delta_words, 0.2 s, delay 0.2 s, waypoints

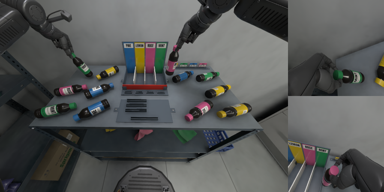R 153 177 464, -34 94 9, 26 0 97, 13, tips 15 27 124, 16 65 125, 7 45 63, -10 43 56, -22 42 51. L -390 233 512, 0 100 0, 29 0 -96, 13, tips 16 -28 124, 15 -65 125, 6 -45 62, -10 -43 56, -22 -42 51. Base. Head 2 40. Camera 1290, 0 74 67, 100 0 0

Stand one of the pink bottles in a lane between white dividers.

R left 50 up 5 away 20 tipaway 1 cw 26 tipleft 2 close 13t503516495i501484495m500500500r500500500l501499500 L up 1 tipaway 0 close 13t502484495i502516496m500501501r500500500l500500500 B500500500
